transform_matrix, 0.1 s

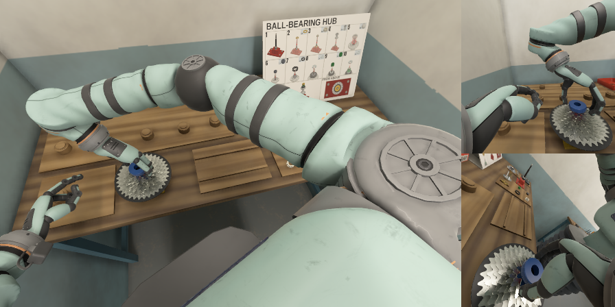R 428 -7 102, 0 0 -100, -82 -58 0, 54, tips 13 6 105, 18 73 105, 3 73 105. L 389 111 137, 17 -69 -71, -98 -5 -18, 0, tips 27 -66 80, 24 -92 102, 4 -34 54. Base. Camera 94 -42 578, 41 -34 -84, -58 -81 5
right matrix: 0.576 -0.818 -0.001 0.428 -0.818 -0.576 0.003 -0.007 -0.004 -0.001 -1.000 0.102; gripper: 0.054; thumb: 0.013 0.006 0.105; index: 0.018 0.073 0.105; middle: 0.003 0.073 0.105
left matrix: -0.094 -0.982 0.165 0.389 -0.726 -0.046 -0.686 0.111 0.681 -0.184 -0.709 0.137; gripper: 0.000; thumb: 0.027 -0.066 0.080; index: 0.024 -0.092 0.102; middle: 0.004 -0.034 0.054
base: 0.000 0.000 0.000

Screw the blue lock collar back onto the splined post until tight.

right matrix: 0.569 -0.823 0.005 0.428 -0.823 -0.569 -0.002 -0.007 0.004 -0.003 -1.000 0.102; gripper: 0.051; thumb: 0.013 0.009 0.105; index: 0.018 0.070 0.105; middle: 0.003 0.070 0.105
left matrix: -0.094 -0.982 0.166 0.389 -0.726 -0.046 -0.686 0.111 0.681 -0.185 -0.708 0.137; index: 0.024 -0.091 0.102
